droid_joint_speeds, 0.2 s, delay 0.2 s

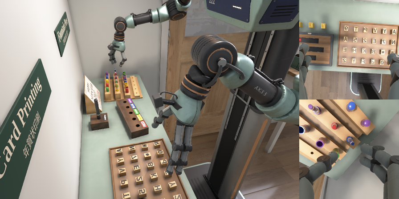R joints -6 51 82 49 -70 43, 419 -563 134, 15 -7 -99, 66 -74 15, 37, tips 0 -28 145, 12 27 147, -12 26 146. L joints -11 15 136 13 -103 101, 402 264 268, 37 0 -93, 0 -100 0, 126, tips 0 75 145, 12 -74 147, -12 -74 147. Torso joints 914. Base. Camera 527 576 625, -22 -80 -56, -96 27 0

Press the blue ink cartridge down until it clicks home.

[-0.15, 0.18, -0.06, 0.57, 0.13, -2.09, 0.69, 0.000, 0.000, 0.000, 0.000, 0.000, 0.000, 0.000, 0.000, 0.000, 0.00, 0.00, 0.00, 0.00, 0.00, 0.00, 0.00, 0.000, 0.000, 0.000, 0.000, 0.000, 0.000, 0.000, 0.000, 0.000, 0.000, 0.000, 0.000, 0.00]
